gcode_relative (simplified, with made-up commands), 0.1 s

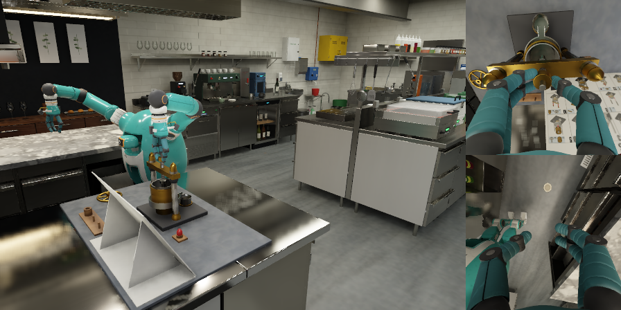R 364 -382 257, -1 -1 -100, 16 -99 0, 37, tips 0 -28 145, 12 26 147, -12 27 147. L 410 579 277, 0 0 -100, 35 94 1, 20, tips 0 19 145, 12 -17 146, -12 -18 147. Base. Camera 1219 1501 658, -78 -55 -30, -58 82 0

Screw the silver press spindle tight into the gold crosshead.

T1 G91 G1 X0.0 Y0.0 Z0.0 A0.0 B0.0 C0.0 S37.8
T2 G91 G1 X0.8 Y-0.6 Z-0.4 A0.1 B0.1 C-11.1 S5.2
